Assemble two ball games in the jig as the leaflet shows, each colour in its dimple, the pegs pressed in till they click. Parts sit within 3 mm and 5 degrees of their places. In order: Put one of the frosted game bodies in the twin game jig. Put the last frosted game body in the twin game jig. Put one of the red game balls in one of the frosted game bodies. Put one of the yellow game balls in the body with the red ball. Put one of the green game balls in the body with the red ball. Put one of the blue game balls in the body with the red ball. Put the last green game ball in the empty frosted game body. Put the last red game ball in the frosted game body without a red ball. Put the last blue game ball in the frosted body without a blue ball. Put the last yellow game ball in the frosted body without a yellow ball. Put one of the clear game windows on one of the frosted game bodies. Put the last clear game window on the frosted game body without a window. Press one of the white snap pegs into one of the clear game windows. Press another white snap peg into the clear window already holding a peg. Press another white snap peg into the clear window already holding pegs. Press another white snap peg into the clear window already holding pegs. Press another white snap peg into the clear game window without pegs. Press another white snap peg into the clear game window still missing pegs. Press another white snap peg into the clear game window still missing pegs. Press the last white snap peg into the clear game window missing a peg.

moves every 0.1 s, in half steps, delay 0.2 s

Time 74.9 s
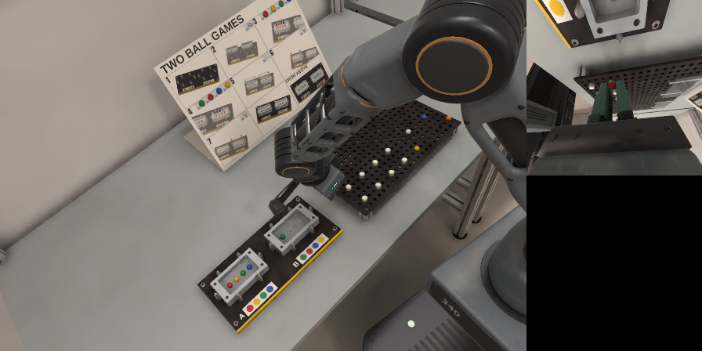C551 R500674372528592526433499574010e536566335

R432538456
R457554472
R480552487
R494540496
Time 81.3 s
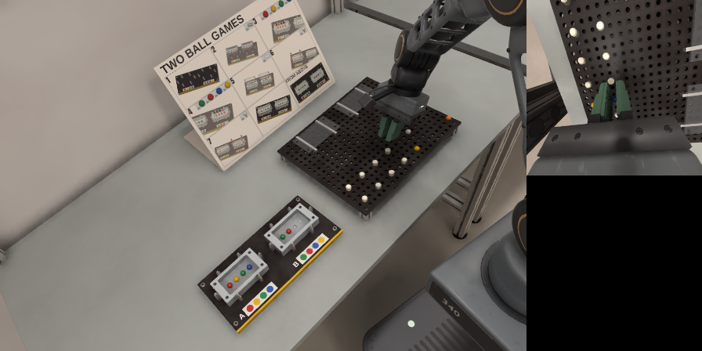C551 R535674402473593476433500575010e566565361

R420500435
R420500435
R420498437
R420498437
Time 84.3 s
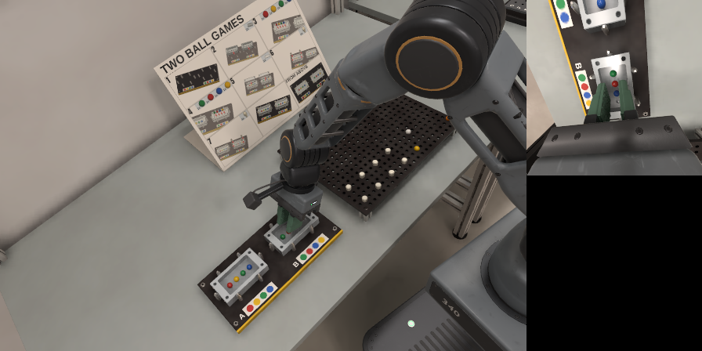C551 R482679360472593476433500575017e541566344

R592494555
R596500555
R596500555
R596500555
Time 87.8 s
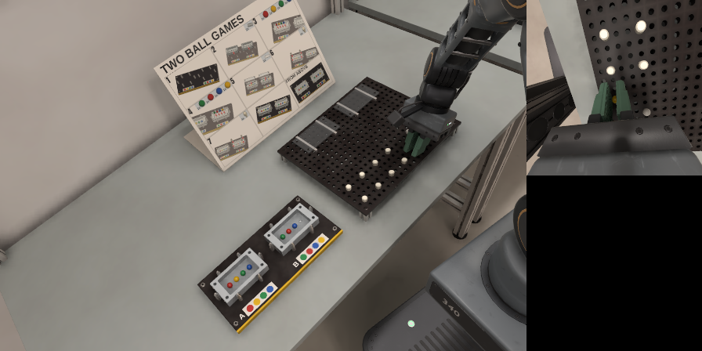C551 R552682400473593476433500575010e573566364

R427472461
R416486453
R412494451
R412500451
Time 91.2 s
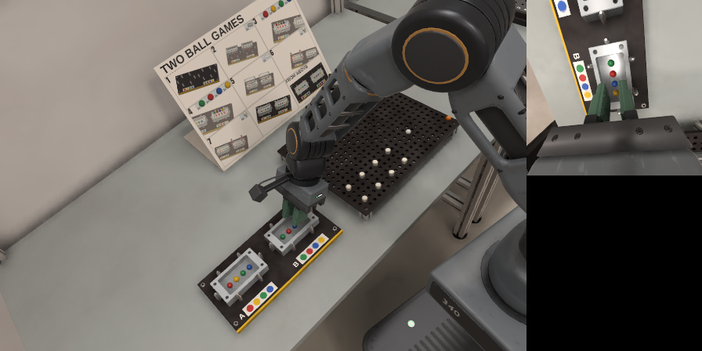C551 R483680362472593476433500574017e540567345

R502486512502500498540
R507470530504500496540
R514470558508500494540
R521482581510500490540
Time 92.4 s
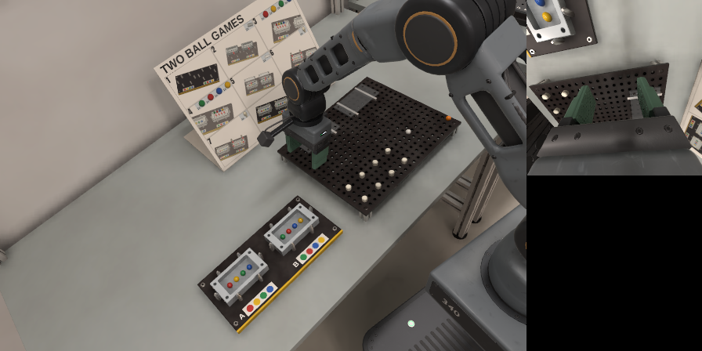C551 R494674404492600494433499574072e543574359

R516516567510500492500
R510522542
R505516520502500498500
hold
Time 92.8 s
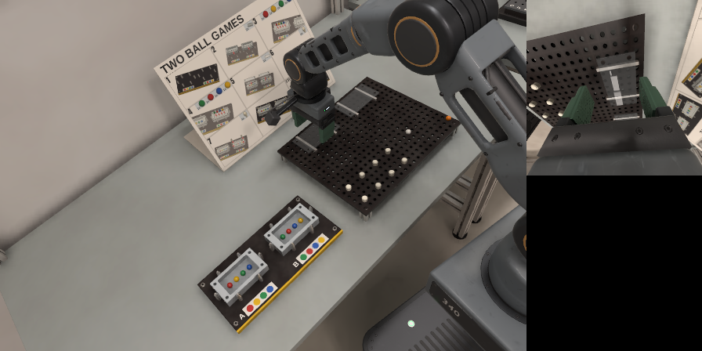C551 R499676420499600500433499575072e542580366

hold
hold
R498512500
R498522500
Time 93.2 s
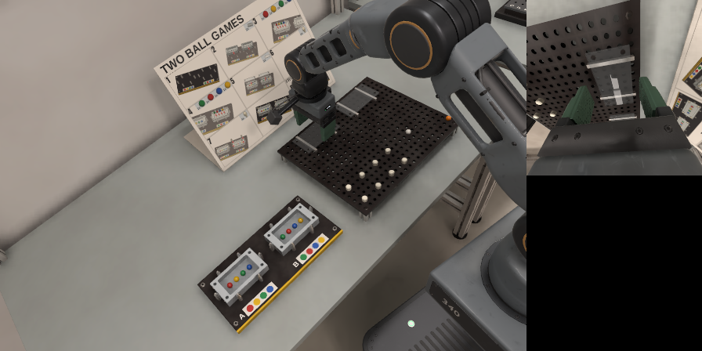C551 R499678422500600501433499575072e542581366

R500528498
R500524498
R500514500
hold
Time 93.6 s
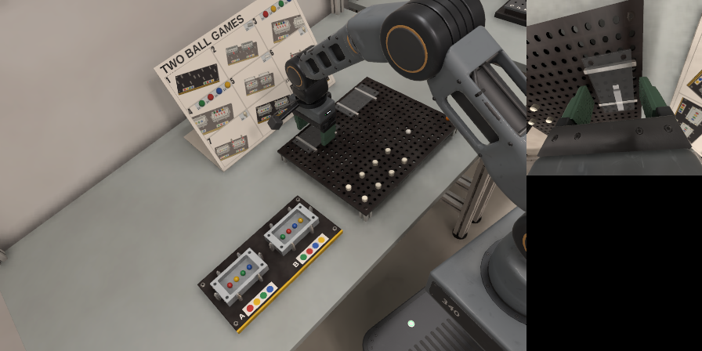C551 R499683422500600501433499575072e541584367

hold
hold
R500500498500500500479
hold
R500500500
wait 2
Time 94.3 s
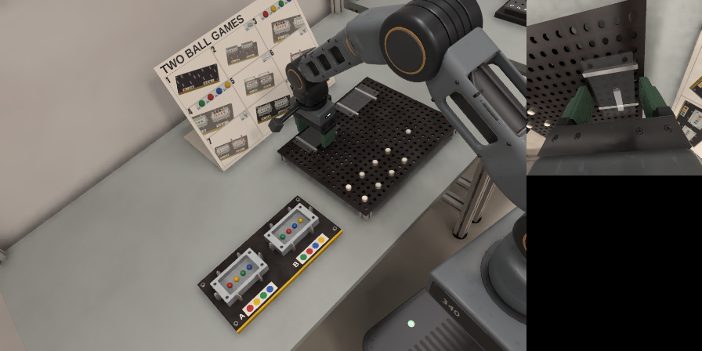C551 R499683422500600501433499575072e541584368

hold
hold
hold
R498488496500500500492
R494470488
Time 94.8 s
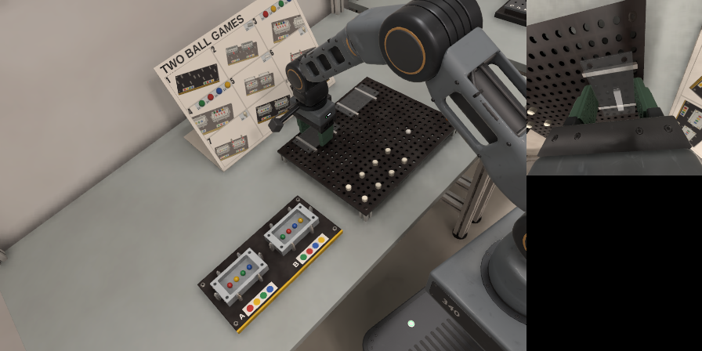C551 R499683422500600501433499575057e541584368

R483462465
R466468435
R455480414
R450492404
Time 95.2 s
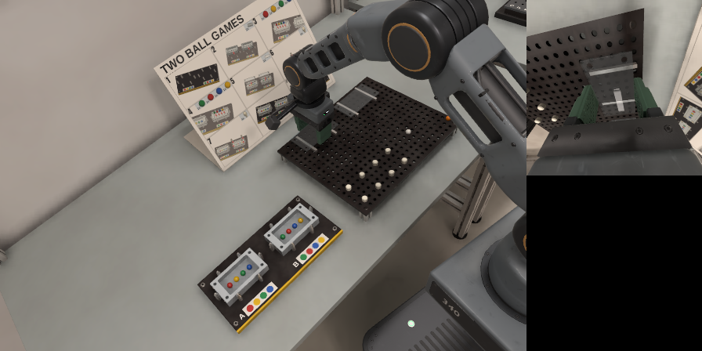C551 R496678417500600501433499575057e540578362

R450498404
R448500402
R448498402
R450500402
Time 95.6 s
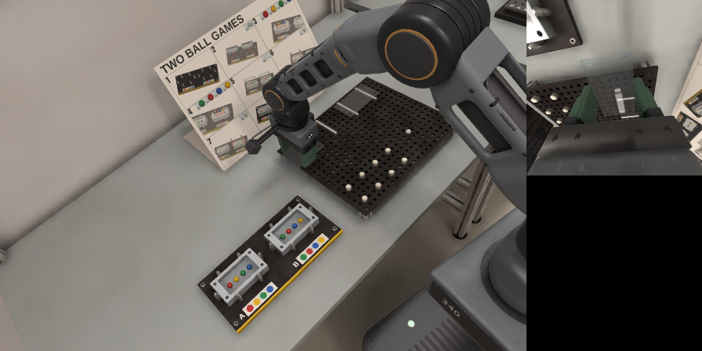C551 R485676396500600501433499575057e536574352

R450500404
R448500402
R448500402
R448500402
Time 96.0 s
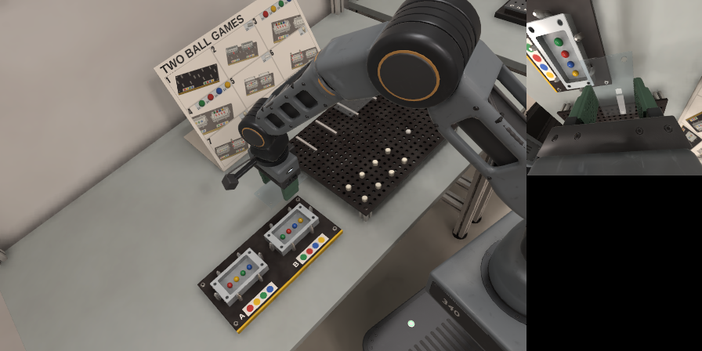C551 R474676375500600501433499575057e531573342

R450500404
R450500404
R450504404
R451510408
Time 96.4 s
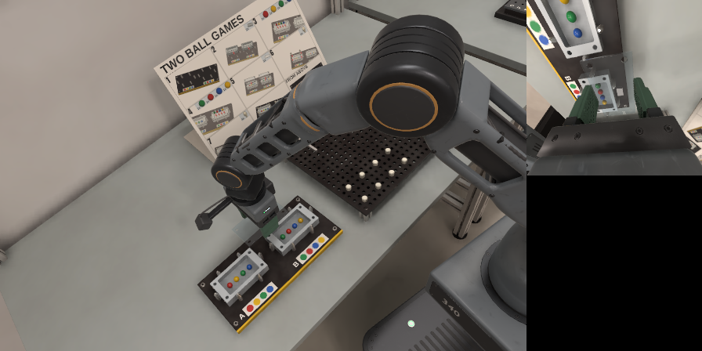C551 R463676354500600501433499575057e525574332

R461522425
R476532455
R489530480
R496516494
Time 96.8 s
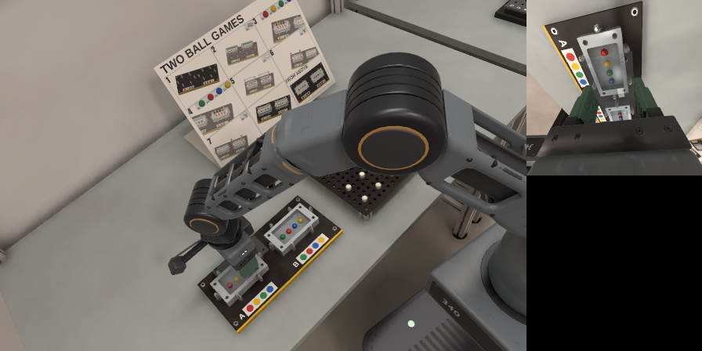C551 R454679336500600501433499575057e519579325

hold
hold
hold
hold
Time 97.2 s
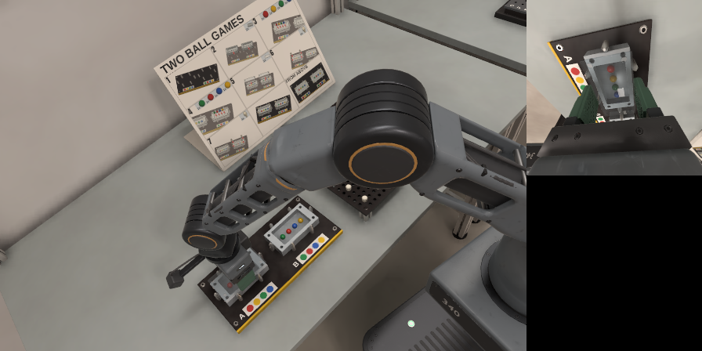C551 R453682335500600501433499575057e518580325

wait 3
R500506500
R500512500
R500514500
R500510500
R500506500
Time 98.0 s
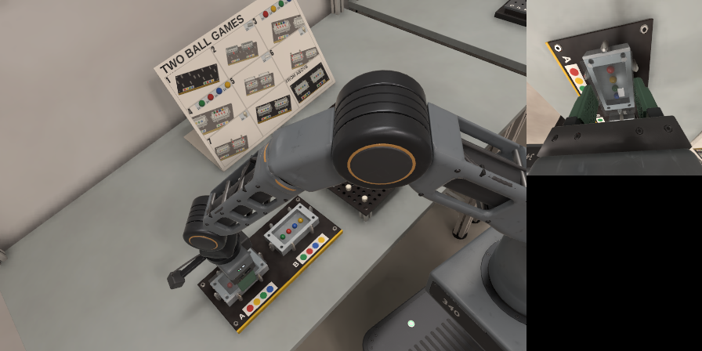C551 R453684335500600501433499575057e518581325

hold
hold
hold
R500502500500500500515
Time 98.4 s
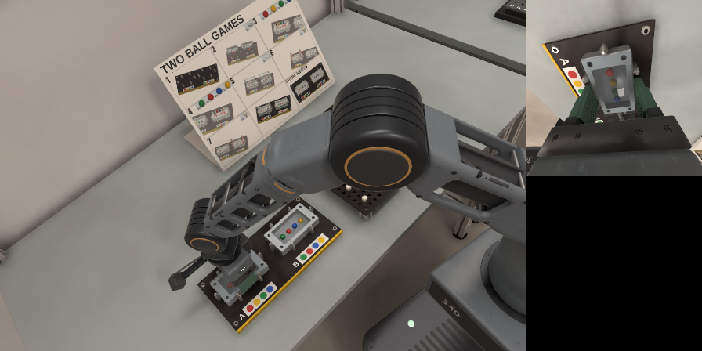C551 R453685335500600500433499575057e517582325

hold
hold
hold
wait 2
R502488500
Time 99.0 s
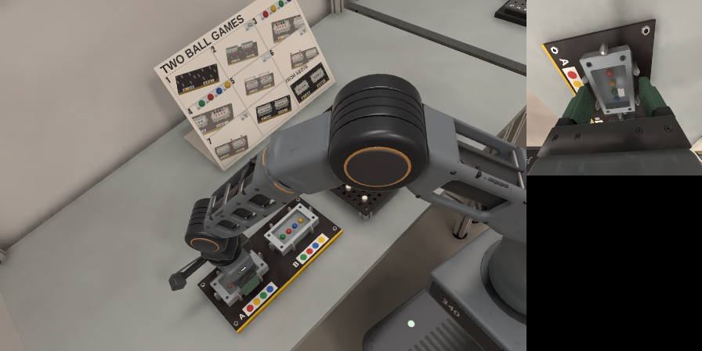C551 R453685335500600500433499575072e517582325

R502466502
R511452520
R528450545
R543462568
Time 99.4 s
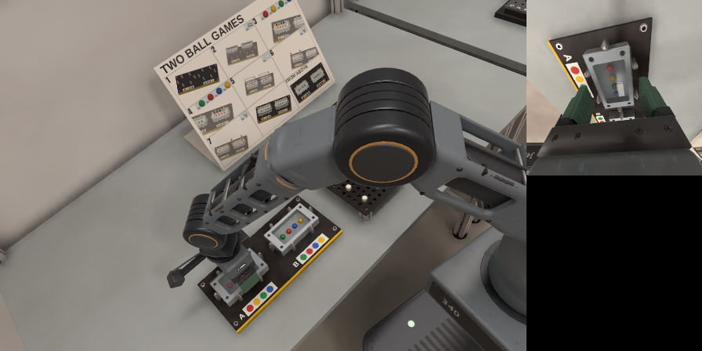C551 R454679336499600501433499575072e520578326

R553478580
R555492584
R555498586
R557500588
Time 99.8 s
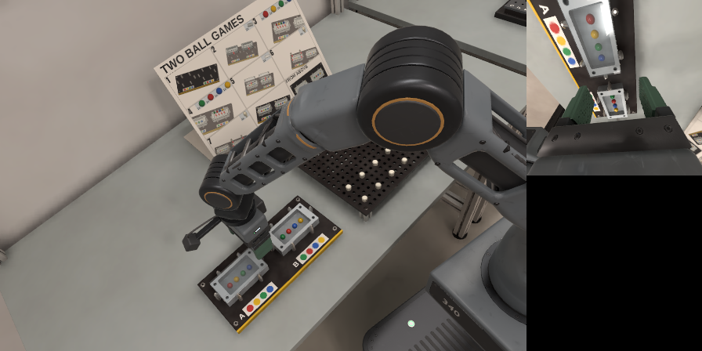C551 R465674352499600500433499575072e528572333

R557500588
R557500586
R555498586
R555500586
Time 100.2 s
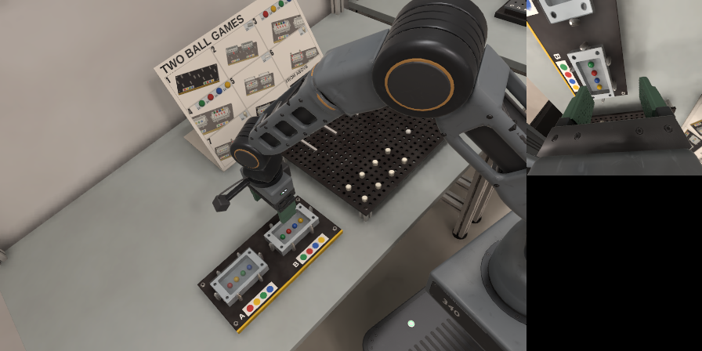C551 R477674371499600500433499575072e534570341

R555500586
R555500586
R557500586
R557500586
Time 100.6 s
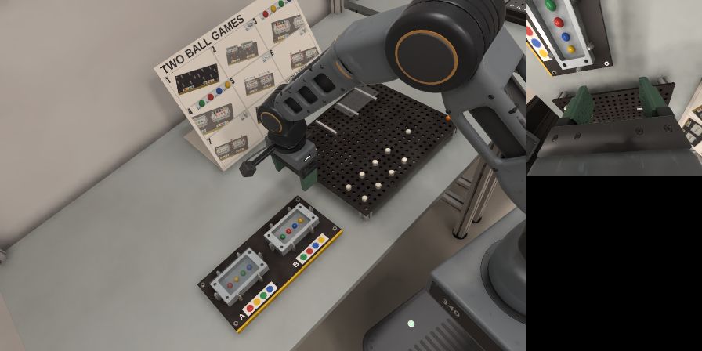C551 R489674390499600500433499575072e539570349

R555500588
R555500588
R555500586
R557500586
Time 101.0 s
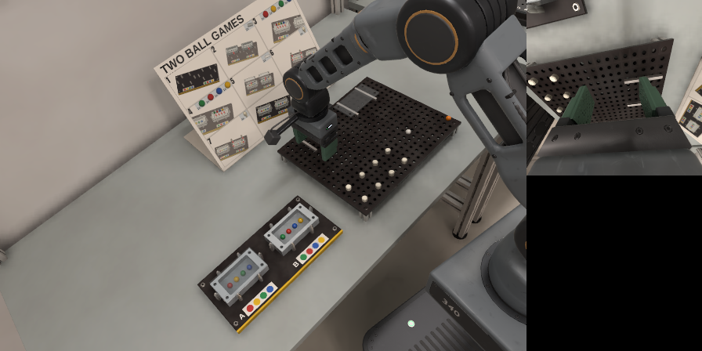C551 R502674409500600500433499575072e545572358

R557502586
R555500588
R555500588
R555502584
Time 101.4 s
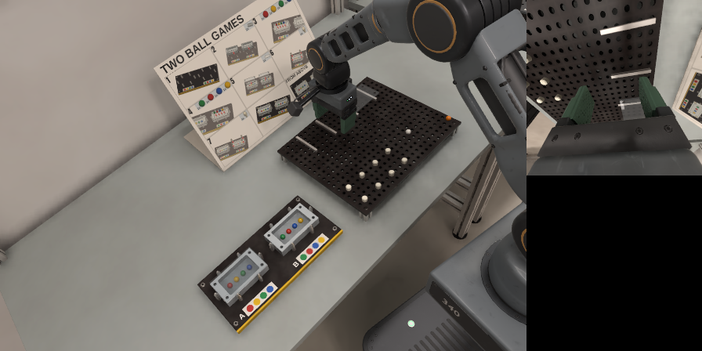C551 R514674428500600500433500575072e550577368

R553504580
R542510564
R528520543
R515520521
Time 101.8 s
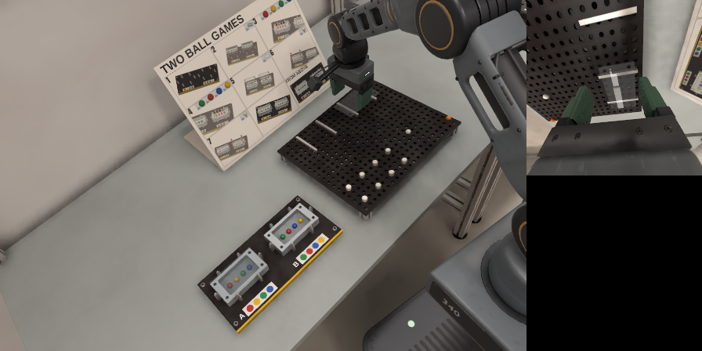C551 R525675444500600500433500575072e554585376

R504510508
R500500502
hold
R500500500
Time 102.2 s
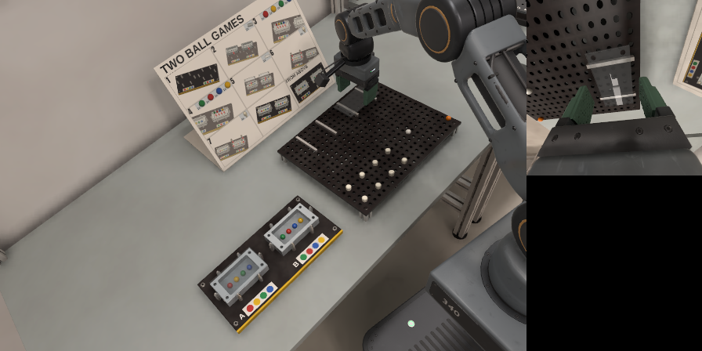C551 R527678447500600501433499575072e555588378

R500506500
R500516500
R500524500
R500526500
R500520500
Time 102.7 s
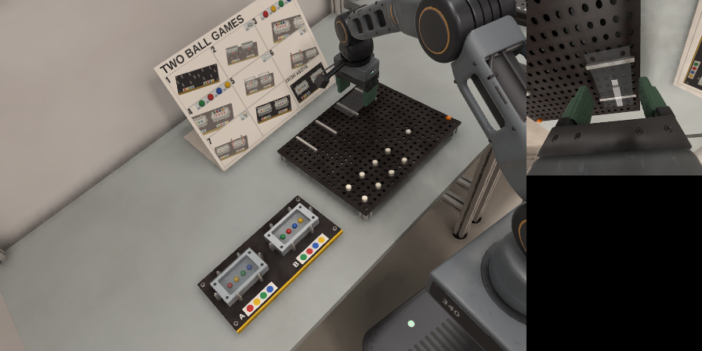C551 R527680447500600501433499575072e555589379

hold
R500502498
hold
hold
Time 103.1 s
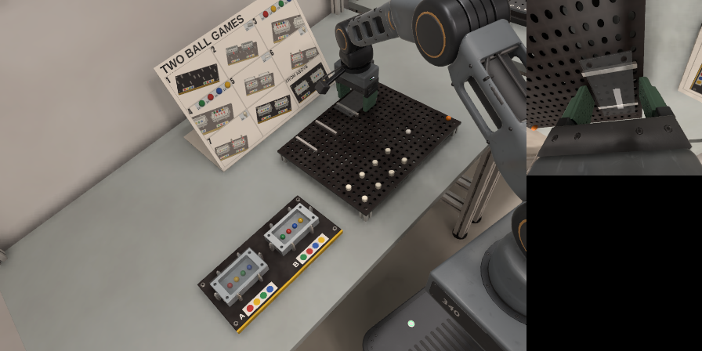C551 R527683447500600501433499575072e554590380

R500500500502500500479
hold
R500500500500500500500
hold
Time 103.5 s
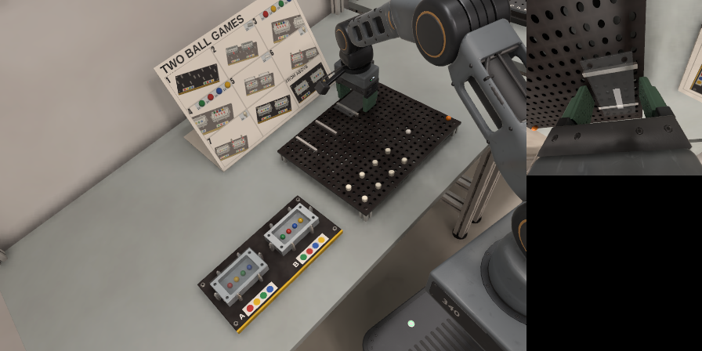C551 R527683447500600502433499575071e554590380

hold
hold
R498490496500500500492
R494470488
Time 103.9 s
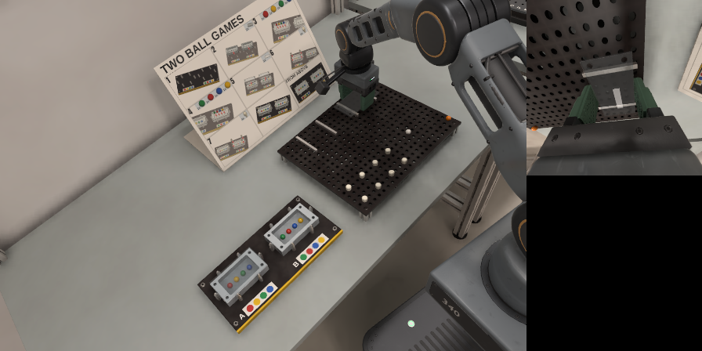C551 R527683447500600501433499575057e554590380

R481460465
R466468435
R455482414
R450492404
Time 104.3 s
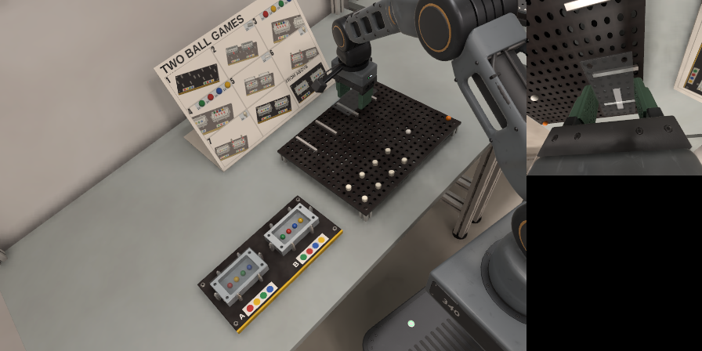C551 R523677440500600502433499575057e553583374

R450498402
R448500402
R448500402498500500500
R448498402
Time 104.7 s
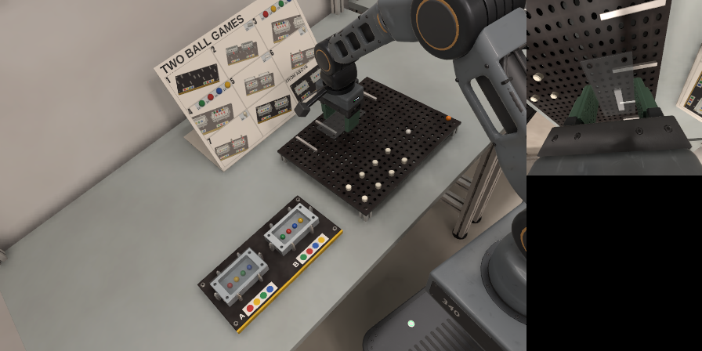C551 R512676419500600502433499575057e549574363

R448498402
R448500402
R450500402
R450500402
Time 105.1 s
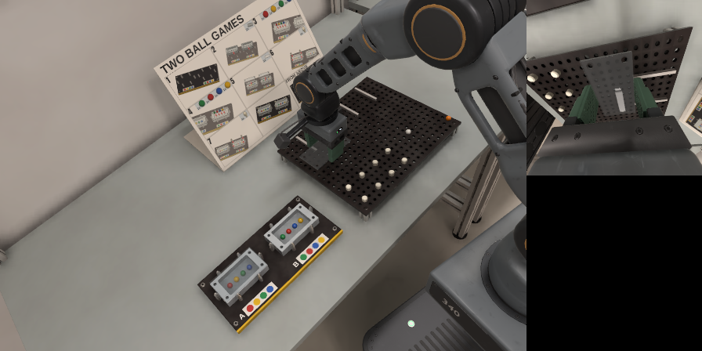C551 R501676398500600501434499575057e544569353

R448500402
R448500402
R450504404
R451510408
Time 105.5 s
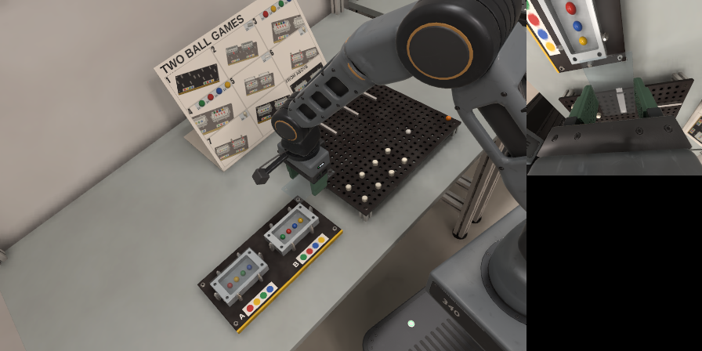C551 R490676376500600501434499575057e539567343

R461520425
R476532455
R489530480
R496516494
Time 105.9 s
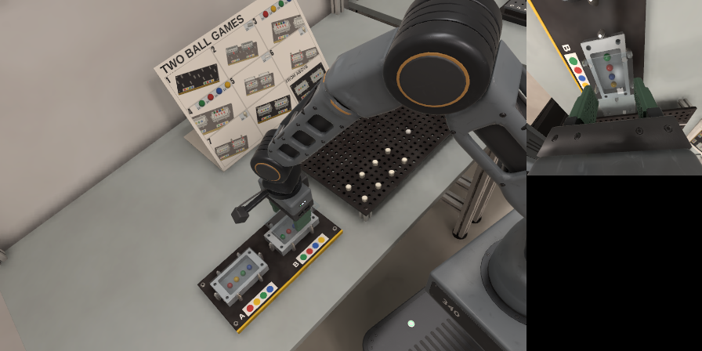C551 R482680361500600501433499575057e533568337

hold
hold
hold
hold
hold
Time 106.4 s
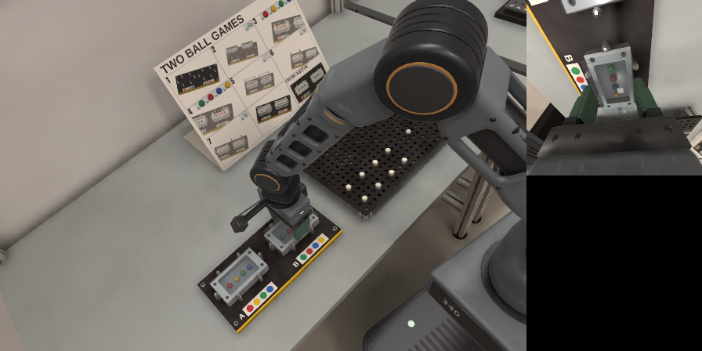C551 R481683360500600501433499575057e532570337

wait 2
R498506500
R498512500
R500514500
R500512500
hold
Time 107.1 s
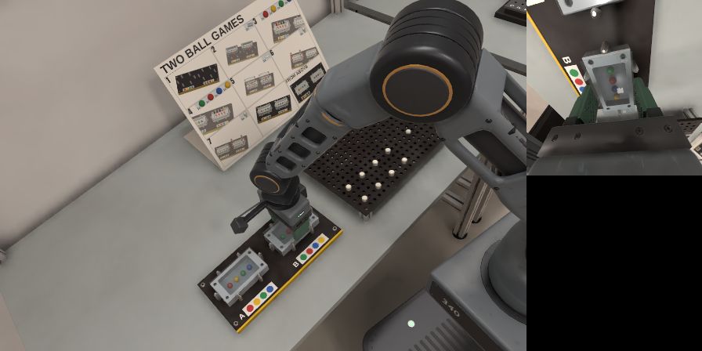C551 R481684360500600501433499575057e531571338

R500502500
hold
hold
R500500500500500500515
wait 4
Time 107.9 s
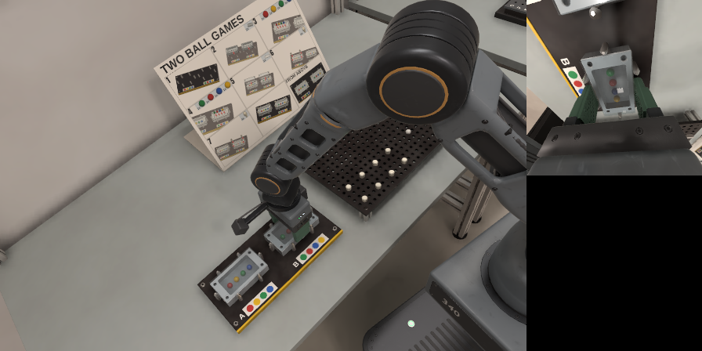C551 R481685360500600501434499575057e531571338

hold
R500492500
R500478500
R500474500
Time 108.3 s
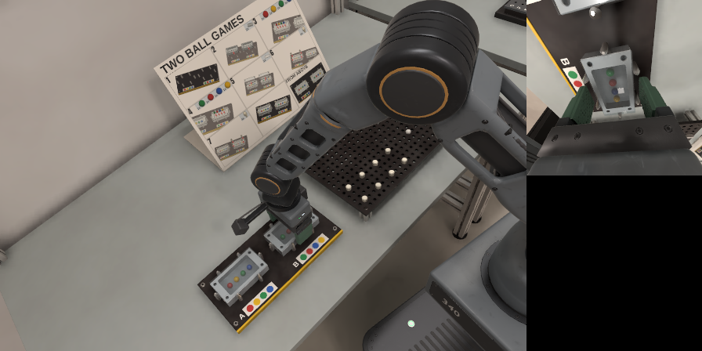C551 R481685360500600501433499575072e531571338

hold
hold
hold
R512486508500500500460
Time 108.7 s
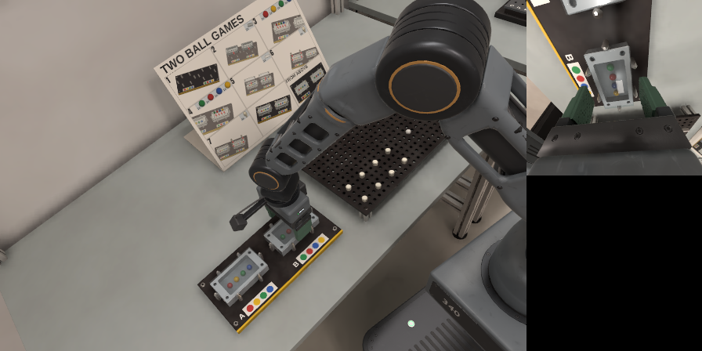C551 R481681360500600501433499575072e533569337

R529472517500500500460
R551472532500500500460
R570482543500500500460
R582492553500500500461
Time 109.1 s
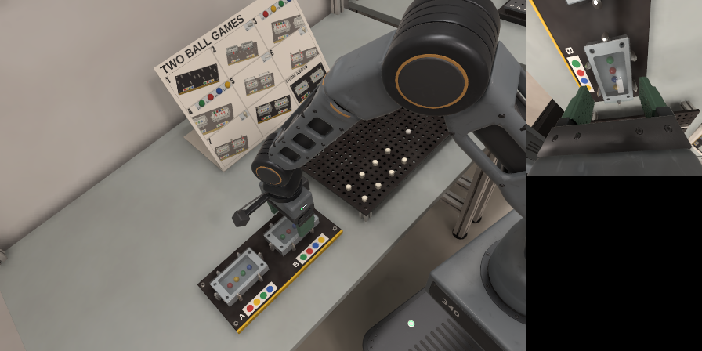C551 R485678362499600501433499575065e538565338

R586498555
R586502553
R580506549
R559516536
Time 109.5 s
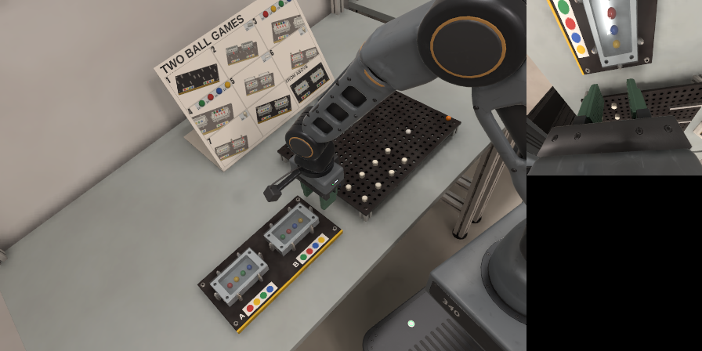C551 R503676374499600501433499575029e547561342

R535522523
R514516511
hold
R500500500
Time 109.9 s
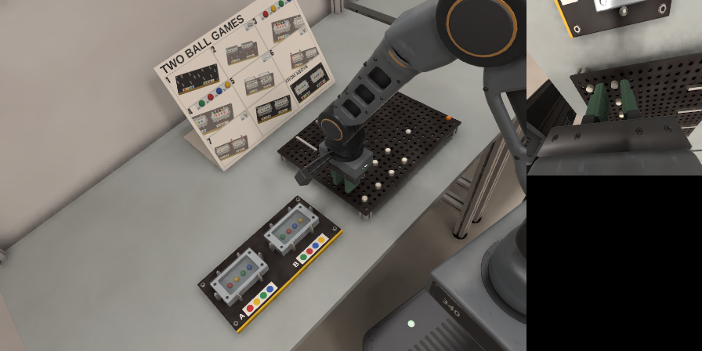C551 R514680380499600501433499575022e550562346

hold
R500502500
R500508500
R500516500
R500520500
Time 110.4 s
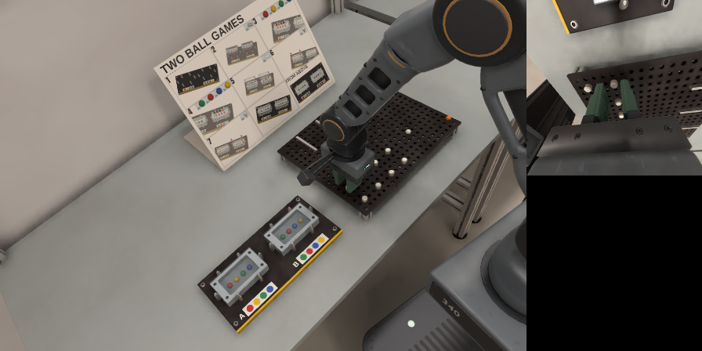C551 R514680381500600501433499575022e549562346

R500520500
R500512500
R500504500
hold
